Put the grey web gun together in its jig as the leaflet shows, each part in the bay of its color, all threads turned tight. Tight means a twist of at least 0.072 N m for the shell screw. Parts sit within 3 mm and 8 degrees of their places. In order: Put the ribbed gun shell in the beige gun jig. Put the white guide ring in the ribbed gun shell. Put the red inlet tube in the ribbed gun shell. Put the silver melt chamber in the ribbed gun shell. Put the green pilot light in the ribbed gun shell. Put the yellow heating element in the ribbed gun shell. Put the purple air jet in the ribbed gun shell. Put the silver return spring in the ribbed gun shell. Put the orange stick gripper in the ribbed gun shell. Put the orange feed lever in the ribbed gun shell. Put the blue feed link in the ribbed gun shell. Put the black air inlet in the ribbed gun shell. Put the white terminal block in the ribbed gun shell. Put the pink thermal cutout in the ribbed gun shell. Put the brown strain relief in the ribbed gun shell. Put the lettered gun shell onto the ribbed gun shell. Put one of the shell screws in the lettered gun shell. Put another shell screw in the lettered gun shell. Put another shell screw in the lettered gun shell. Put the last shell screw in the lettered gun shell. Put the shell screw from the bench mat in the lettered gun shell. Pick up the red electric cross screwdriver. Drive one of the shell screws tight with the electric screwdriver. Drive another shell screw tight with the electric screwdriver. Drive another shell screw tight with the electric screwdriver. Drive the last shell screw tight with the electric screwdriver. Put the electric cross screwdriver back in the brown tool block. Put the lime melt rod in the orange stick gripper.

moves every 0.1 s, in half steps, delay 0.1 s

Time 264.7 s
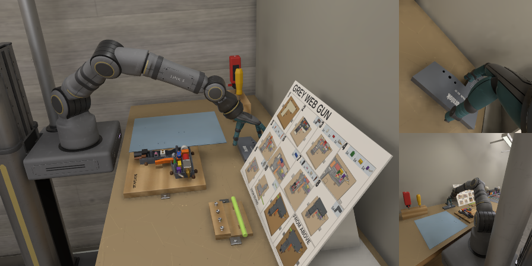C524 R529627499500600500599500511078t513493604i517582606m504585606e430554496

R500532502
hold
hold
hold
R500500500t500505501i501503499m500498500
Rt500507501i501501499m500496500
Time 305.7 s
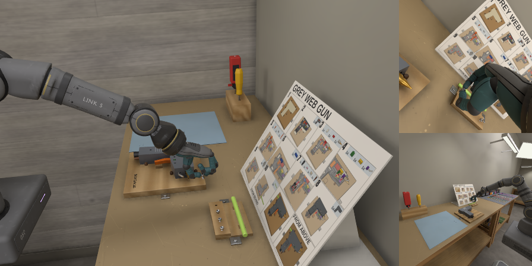C524 R492617436511599502599489511001t514528590i515547592m505537561e390541418

R419486594
R419490596
R419498596
R419504596500500502500
R421512594
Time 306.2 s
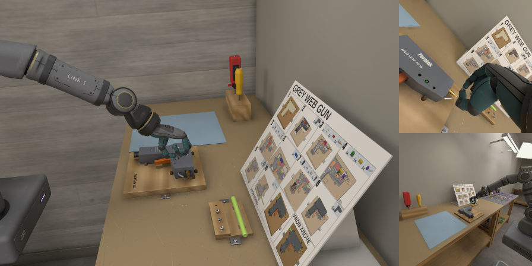C524 R475614457511599501599489511001t514528590i515547592m505537561e378533430

R421518594
R421522594
R424522590
R436520576
R452518557
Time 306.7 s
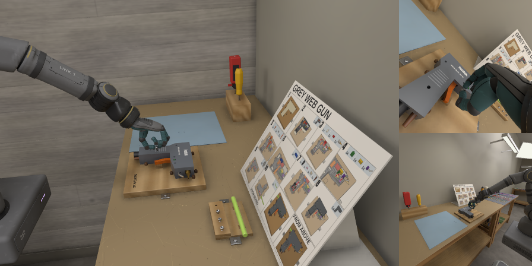C524 R458617477510600500599490511001t514528590i515547592m505537561e371531438

R471514535
R486508516500500502500
hold
hold
hold
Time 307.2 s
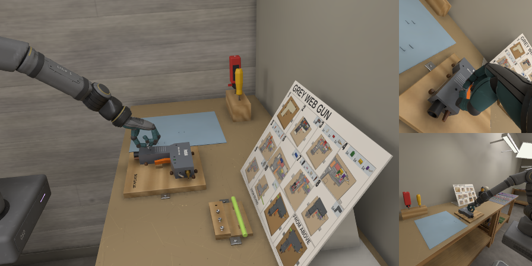C524 R451620485509600500599491511001t514528590i515547592m505537561e369531440

R508502504500502512500
R512506510499502524500
R514508510497500534500
R510508506497500538500
R506506502499498532500
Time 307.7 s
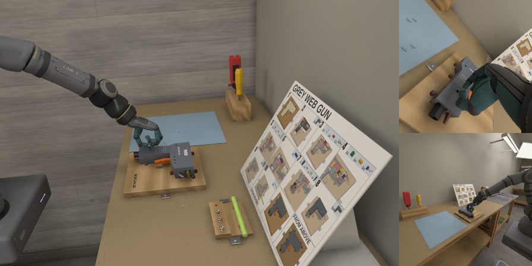C524 R453621486499600499599501510001t514528590i515547592m505537561e374533441

R502504500499498524500
R500504500
R502504500500500506500
hold
R504502498
